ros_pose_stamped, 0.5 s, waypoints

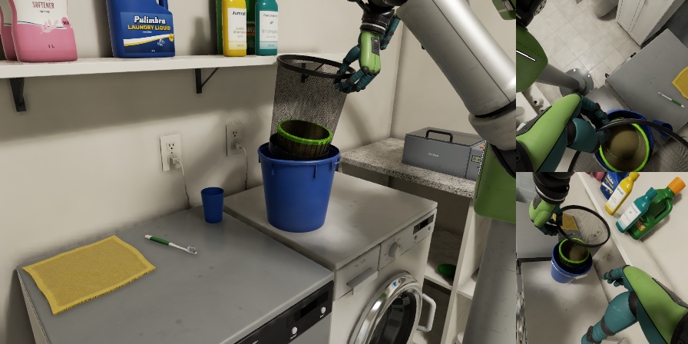R 380 -230 538, 0 0 -100, 89 45 0, 96, tips 15 -12 123, 21 106 124, 4 106 125, -13 107 122, -28 104 102. L 461 56 448, 71 -4 -70, 64 -38 67, 1, tips 16 -41 123, 24 -55 124, 5 -58 125, -13 -55 121, -28 -56 109. Camera 102 969 544, 52 -78 -33, -83 -56 0
right_pose: {position: {x: 0.3798, y: -0.2303, z: 0.5381}, orientation: {x: -0.523, y: -0.852, z: 0.000, w: 0.000}}
right_gripper: {position: 0.0960}
right_thumb: {thumb_x: 0.0149, thumb_y: -0.0120, thumb_z: 0.1231}
right_index: {index_x: 0.0211, index_y: 0.1056, index_z: 0.1242}
right_middle: {middle_x: 0.0039, middle_y: 0.1063, middle_z: 0.1253}
right_ring: {ring_x: -0.0125, ring_y: 0.1067, ring_z: 0.1216}
right_little: {little_x: -0.0282, little_y: 0.1044, little_z: 0.1022}
left_pose: {position: {x: 0.4606, y: 0.0558, z: 0.4478}, orientation: {x: 0.772, y: 0.505, z: 0.310, w: 0.231}}
left_gripper: {position: 0.0008}
left_thumb: {thumb_x: 0.0161, thumb_y: -0.0407, thumb_z: 0.1228}
left_index: {index_x: 0.0242, index_y: -0.0554, index_z: 0.1239}
left_middle: {middle_x: 0.0053, middle_y: -0.0577, middle_z: 0.1245}
left_ring: {ring_x: -0.0129, ring_y: -0.0550, ring_z: 0.1214}
left_little: {little_x: -0.0277, little_y: -0.0556, little_z: 0.1093}

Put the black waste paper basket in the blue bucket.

right_pose: {position: {x: 0.3794, y: -0.2304, z: 0.5382}, orientation: {x: -0.523, y: -0.852, z: 0.000, w: 0.000}}
left_pose: {position: {x: 0.4933, y: 0.0473, z: 0.3962}, orientation: {x: 0.790, y: 0.512, z: 0.278, w: 0.193}}
left_gripper: {position: 0.0000}
left_thumb: {thumb_x: 0.0190, thumb_y: -0.0733, thumb_z: 0.1047}
left_index: {index_x: 0.0197, index_y: -0.0401, index_z: 0.1171}
left_middle: {middle_x: 0.0051, middle_y: -0.0437, middle_z: 0.1174}
left_ring: {ring_x: -0.0117, ring_y: -0.0469, ring_z: 0.1179}
left_little: {little_x: -0.0275, little_y: -0.0551, little_z: 0.1093}
